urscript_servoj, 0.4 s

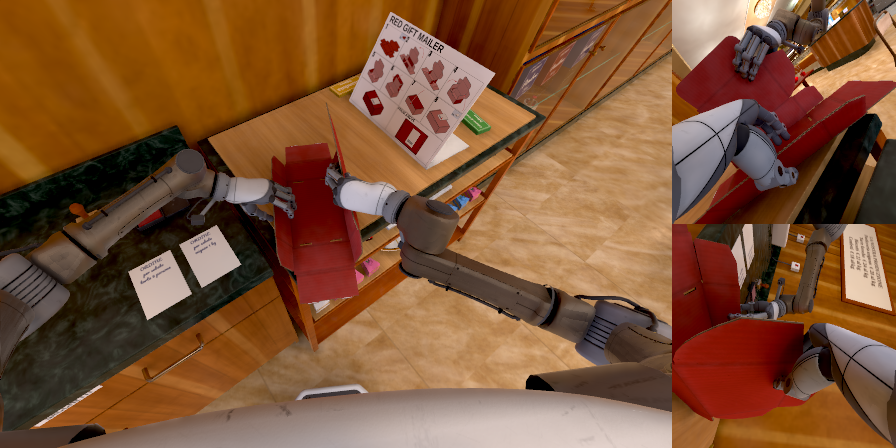R joints 15 40 -51 116 -23 -17 -8, 586 -68 204, 94 14 -32, -7 97 23, 0, tips 17 41 134, 23 52 134, 7 59 136, -10 67 132. L joints 37 40 -45 86 109 -54 -73, 597 93 65, 3 -41 -91, 4 91 -41, 45, tips 14 -20 134, 25 -81 135, 7 -81 135, -12 -82 131. Torso joints 914. Base. Head -6 56. Camera 124 -7 713, 55 -5 -83, -10 -100 0
servoj([0.2640, 0.6917, -0.8826, 2.0180, -0.4028, -0.2902, -0.1387]) # right
rq_move(255) # right
set_thumb([0.017, 0.041, 0.134]) # right
set_index([0.023, 0.052, 0.134]) # right
set_middle([0.007, 0.059, 0.136]) # right
set_ring([-0.010, 0.067, 0.132]) # right
servoj([0.6441, 0.6928, -0.7876, 1.5081, 1.8981, -0.9433, -1.2655]) # left
rq_move(144) # left
set_thumb([0.014, -0.020, 0.134]) # left
set_index([0.025, -0.081, 0.135]) # left
set_middle([0.007, -0.081, 0.135]) # left
set_ring([-0.012, -0.082, 0.131]) # left
set_torso([0.914])
set_base([0.000, 0.000, 0.0000])
set_head([-0.0973, 0.9792])

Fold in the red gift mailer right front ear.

servoj([0.2488, 0.6722, -0.8669, 2.0047, -0.4019, -0.2702, -0.1314]) # right
rq_move(254) # right
set_thumb([0.024, 0.084, 0.110]) # right
set_index([0.021, 0.036, 0.125]) # right
set_middle([0.006, 0.047, 0.130]) # right
set_ring([-0.012, 0.050, 0.124]) # right
servoj([0.4455, 0.8108, -0.8216, 1.8193, 1.7908, -0.5979, -0.9176]) # left
set_thumb([0.013, -0.020, 0.134]) # left
set_middle([0.007, -0.082, 0.135]) # left
set_torso([0.913])
set_base([0.000, 0.000, -0.0003])
